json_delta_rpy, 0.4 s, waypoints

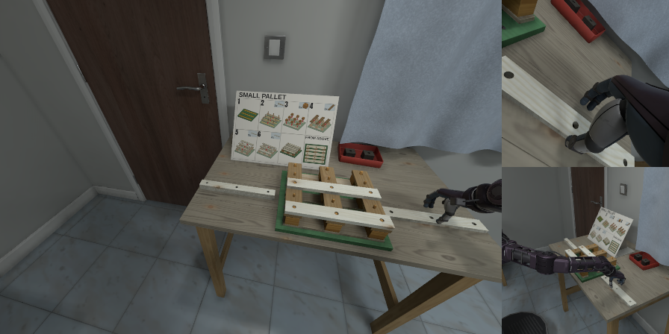R 509 -564 21, 0 1 -100, 98 -21 0, 47, tips 13 10 104, 20 69 105, 5 70 105, -8 34 55, -18 32 50. Base. Camera 137 -4 489, 79 0 -61, 0 -100 0

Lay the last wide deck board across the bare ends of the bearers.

{"arm": {"position": {"x": -0.2, "y": -6.4, "z": -6.1}, "rotation": {"roll": -0.3, "pitch": -0.1, "yaw": 0.0}, "thumb": {"thumb_x": -0.1, "thumb_y": 0.3, "thumb_z": 0.0}, "index": {"index_x": 0.0, "index_y": -0.2, "index_z": 0.0}, "middle": {"middle_x": 0.0, "middle_y": -0.1, "middle_z": 0.0}, "ring": {"ring_x": 0.0, "ring_y": 0.0, "ring_z": 0.1}, "little": {"little_x": 0.4, "little_y": 0.0, "little_z": -0.6}}, "base": {"forward": -0.1, "left": 0.1, "turn_left": 0.0}}
